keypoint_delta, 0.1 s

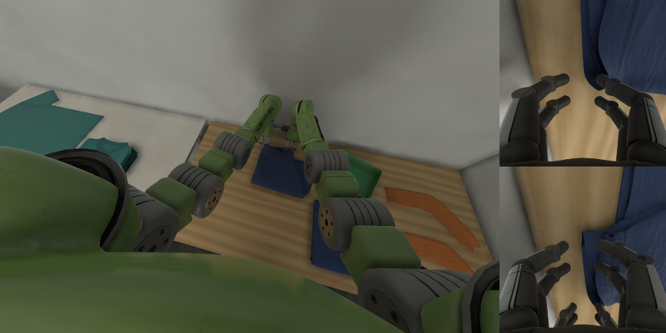R 219 733 538, 2 100 7, -25 7 -97, 37, tips 18 -26 146, 18 27 146, -18 27 146, -18 -27 146. L 88 732 568, 2 100 7, -25 7 -97, 37, tips 19 26 146, 18 -27 146, -18 -26 147, -18 26 147. Base. Camera 790, 0 88 48, 100 0 0

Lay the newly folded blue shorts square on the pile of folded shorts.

R500486498501500505499501496t500499500i500500500m500501501r500500500 L500487500498501495500500504t500501500i500500500m500500500r500500500 B500500500
